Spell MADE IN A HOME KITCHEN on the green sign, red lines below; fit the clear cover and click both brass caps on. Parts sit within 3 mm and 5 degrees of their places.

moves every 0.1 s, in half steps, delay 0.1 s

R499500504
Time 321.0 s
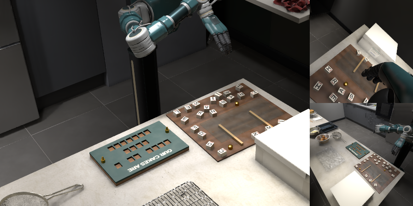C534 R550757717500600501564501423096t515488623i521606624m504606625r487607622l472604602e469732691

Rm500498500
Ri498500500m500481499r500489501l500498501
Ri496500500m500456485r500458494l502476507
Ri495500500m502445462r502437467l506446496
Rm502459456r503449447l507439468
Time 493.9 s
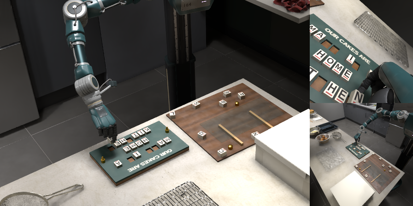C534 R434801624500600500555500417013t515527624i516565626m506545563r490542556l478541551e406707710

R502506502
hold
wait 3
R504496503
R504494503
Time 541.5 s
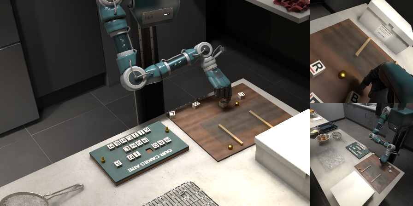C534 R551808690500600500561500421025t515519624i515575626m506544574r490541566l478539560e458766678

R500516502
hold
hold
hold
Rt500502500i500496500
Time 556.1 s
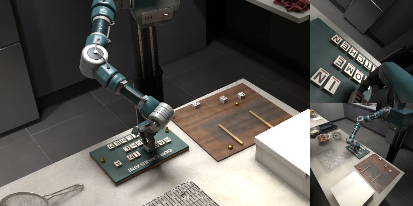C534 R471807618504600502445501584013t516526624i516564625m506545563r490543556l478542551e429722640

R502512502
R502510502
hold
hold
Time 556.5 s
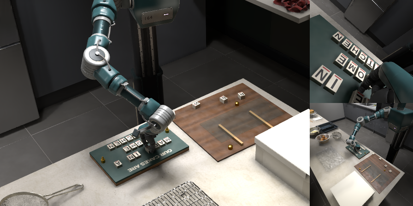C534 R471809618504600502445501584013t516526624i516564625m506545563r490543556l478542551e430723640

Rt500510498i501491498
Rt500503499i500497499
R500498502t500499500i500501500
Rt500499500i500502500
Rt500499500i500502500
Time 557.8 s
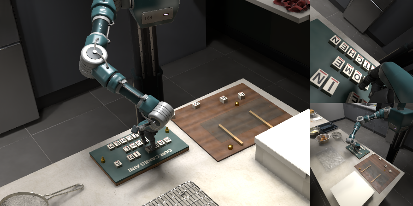C534 R472802618504600502449501586025t515519624i515574625m506543573r490540563l479540558e427720639

R530468504500530500500r500500502e507488495
R526480504500524500500
R518486504500516500500
R510494503500508500500
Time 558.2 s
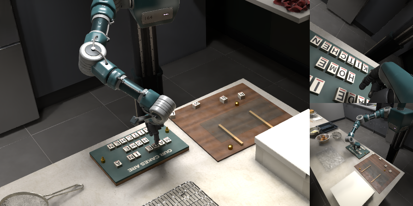C534 R478796618504600501465501594025t515519624i515574625m506544574r490540566l479539559e428718639

hold
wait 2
Rt500499500i500502500m500500501
Rt499493501i501509501m499501512
Rt499482501i504519501m498510532
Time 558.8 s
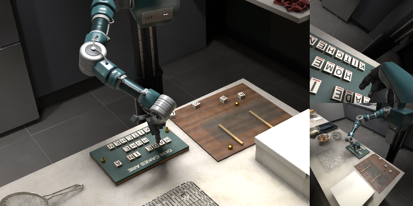C534 R478796618504600501467501595026t515519624i515576625m506543575r490540566l479539559e428718639

Rt500474499i505526499m499538546
Rt501477498i506519499m501559538
Rt501485498i505510499m502545519
Ri503505499m502529503
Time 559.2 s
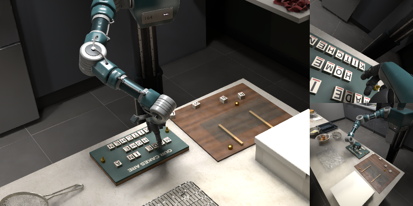C534 R478796618504600501467501595089t515492624i521603625m505589626r490540566l479539559e428718639

hold
hold
R508492503500508500500t500505501i500494501m500493499
R518488502500516500500t499511501i500488501m500489499
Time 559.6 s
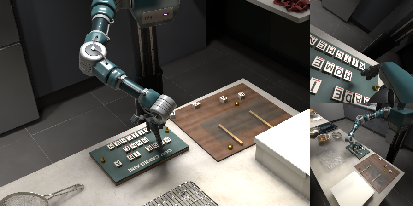C534 R478796618504600501468501595096t516488623i523605624m507606626r490540566l479539559e428718639

R534490503500530500500t499515501i500488501m500489500
R548496505500542500500t500513500i500489499m500489500
R558498504500550502500t500512500i500489500m500487500
R560498502500554502500t500513500i500489500m500488500
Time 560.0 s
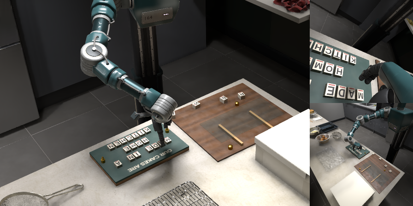C534 R484795618504600500486500599074t515503624i523591626m507593625r490540566l479539559e430719639

R562498503500556500500t500513500i501488500m500488500e512508502
R562498503500558500500t500511500i500489500m500488500e508506501
R562498503500558500500t500509500i500488500m500488500e506504501
R562498503500558500500t500500499i500499500m500499500
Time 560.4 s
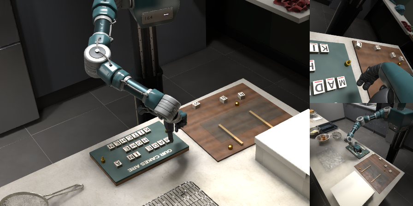C534 R497794618502600499525500597044t515518624i524576625m506577625r490540566l479539559e432721639

R562498503500558500500t500505499i500497499m500498499r500500499l500500499
R564498503500558498500t500502500i500498500m500498500r500500501l500500501
R564500503498558498500i500496500
R562500503498556500500t500499500i500501500m500501500r500500501l500500501
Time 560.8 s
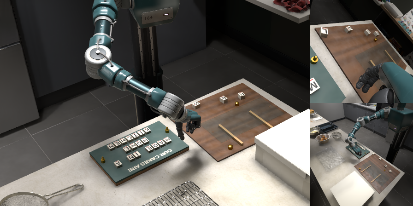C534 R511794617501600499566500575032t515523624i524570625m506570625r490540566l479539559e433723640

R562498503500556500500t500505499i500498499m500498499r500500499l500500499e506498499
R562498503500558498500t500501500i500499500m500499500r500500499l501500500e506494497
R564498503500558498500t500502500l501500500
R562498505500558500500t500506499i500497500m500497500r500500498l500500498
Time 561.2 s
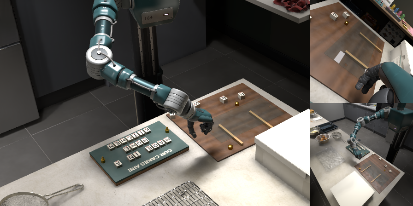C534 R524794617500600499590500543029t515525624i524569625m506569625r490540566l479539559e434722639

R562500505500558500500t501512498i499494499m500494499r500500497l500500497
R562500503500558500500t500499500i500501500m500501500r500500501l500500501
R564504503500556500500l500500502e546470492
R562510503500556500500t499492502r500500502e551472495
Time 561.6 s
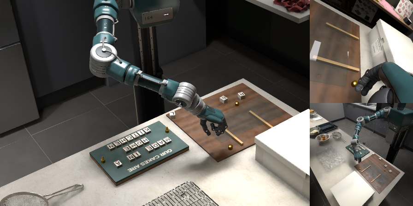C534 R536795617499600500600501504021t515530623i523566625m506567625r490540565l479539559e441718638

R558522504498552498500e557488500
R552532503500548498500e553508507
R538532503500536498500e545518510
R524528501500524500500
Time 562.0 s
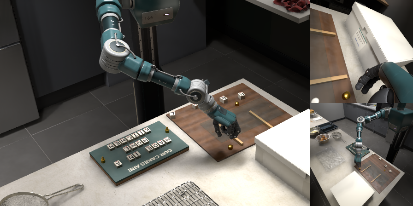C534 R548800617500600501595500469030t515524625i524569625m506569625r490540566l478539560e451718639

R510518503498512500500
R504506503
hold
hold
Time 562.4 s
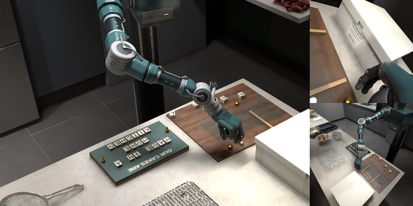C534 R550803617500600500592500462030t515524625i524569625m506569625r490540566l478539560e453719640

R501508504
R501516504
R503526506
R501532504
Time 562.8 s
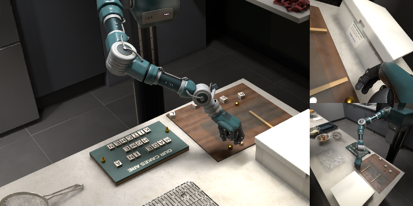C534 R550805617500600500592500462030t515524625i524569625m506569625r490540566l478539560e454721640

R501536504
R501534504
R501526504
R501518504
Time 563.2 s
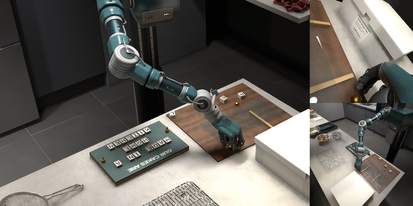C534 R550812617500600500592500462030t515524625i524569625m506569625r490540566l478539560e455725642

hold
R499506504
hold
Rt501501499
hold
R500498502t502501500
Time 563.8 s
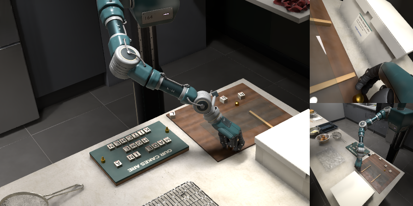C534 R550813617500600500592500462030t514524624i524569625m506569625r490540566l478539560e456726643

R499490504
Rt501503500i500499500m500499500
Rt500507498i500496499m500496499r500500498l501500498
Rt499499500i500500501m500499500r500500501l501500500
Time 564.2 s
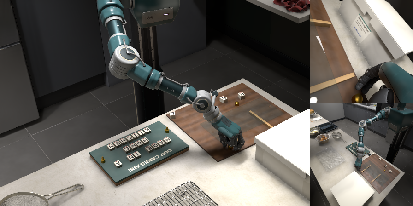C534 R550812617500600500592500462025t516528624i524568625m506568625r490540565l479539559e455725642

Ri500501501r500500501
R502498502t499498502i500499501m500499501r500500501l500500501
Rt500503501i500494500m500496501
Rt500505500i500493499
Rt500507500i500493500m500494500
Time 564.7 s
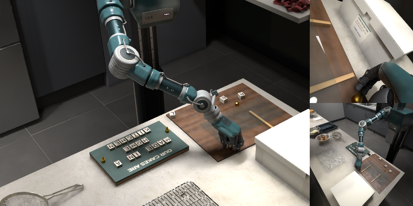C534 R550812617500600500592500462022t515528625i524565626m506565626r490540566l479539560e455725642

Rt500506500i500494500m500494500
Rt500505500i500495500m500494500
Rt500501499i500498499m500494499
Rt500506498i499496498m500498498
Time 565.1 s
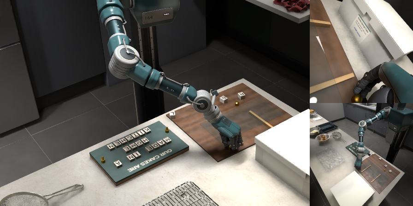C534 R550811617500600500592500462012t515532625i524559626m507560626r490540566l479539560e455725642

Rt501512496i499495498m499496497r500500498l500501498
Rt502518495i499493498m499495497r500500497l501500497
Rr500500497l501500497
Ri498492497m500494497r500500497l501500497
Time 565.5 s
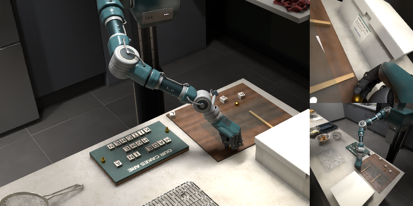C534 R550812617500600500592500462010t515534624i524559626m506559625r490540564l479539557e455725642

R499496504t501514495m500493497r500500497
R496486501i498491497r500500497l500500498
R490476499r500500497l500500498e489480490
R477480491
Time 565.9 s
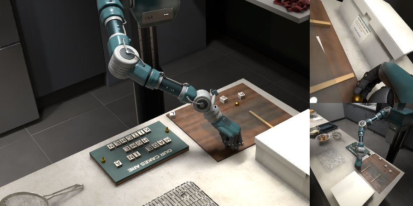C534 R549811617500600500592500462010t515534624i524559625m506559625r490540561l479539555e454725642

R464490485r500501497l500501498
R456498482
R458502484
R471514490r499501499l500501499
